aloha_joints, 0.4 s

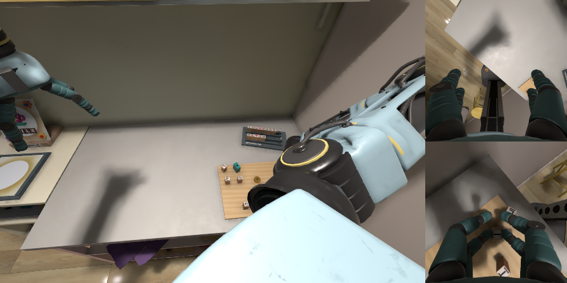R joints 42 118 -108 126 69 -57 -84, 30 -488 854, -46 -8 -88, -17 99 0, 12, tips 19 -14 130, 19 14 130, -19 16 131, -19 -15 131. L joints 122 -5 -106 48 -54 98 -39, 513 -31 1225, 0 0 -100, 0 -100 0, 112, tips 19 66 131, 19 -66 131, -19 -66 131, -19 66 131. Torso joints 763. Base. Camera 105 -60 1459, 44 -48 -76, -74 -68 0
[2.124, -0.079, -1.854, 0.839, -0.950, 1.715, -0.687, 1.00, 0.019, 0.066, 0.131, 0.019, -0.066, 0.131, -0.019, -0.066, 0.131, -0.019, 0.066, 0.131, 0.735, 2.052, -1.886, 2.202, 1.213, -0.991, -1.460, 0.11, 0.019, -0.014, 0.130, 0.019, 0.014, 0.130, -0.019, 0.016, 0.131, -0.019, -0.015, 0.131, 0.763, 0.000, 0.000, 0.000]

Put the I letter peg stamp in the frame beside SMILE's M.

[2.125, -0.079, -1.854, 0.839, -0.949, 1.716, -0.687, 1.00, 0.019, 0.066, 0.131, 0.019, -0.066, 0.131, -0.019, -0.066, 0.131, -0.019, 0.066, 0.131, 0.763, 2.109, -1.866, 2.227, 1.260, -1.032, -1.489, 0.07, 0.019, -0.015, 0.131, 0.019, 0.015, 0.131, -0.019, 0.015, 0.131, -0.019, -0.015, 0.131, 0.762, 0.000, 0.000, 0.000]
